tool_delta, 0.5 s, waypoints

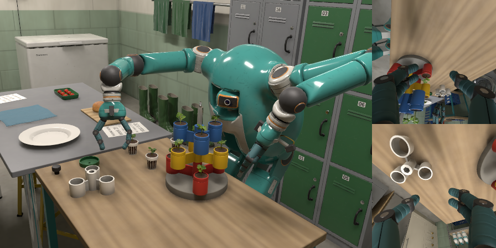R -228 501 1111, 6 94 -33, 99 -2 14, 57, tips 0 -38 145, 12 37 147, -12 37 146. L 202 475 960, -38 90 21, -48 0 -88, 61, tips 0 40 146, 12 -39 147, -12 -39 147. Base. Camera 675, 1 35 94, 100 -3 0

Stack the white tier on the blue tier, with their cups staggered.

R537419541505489511501t500500500i500500500m500501500 L500500500500500500501t500501500i500500500m500499500 B500500500
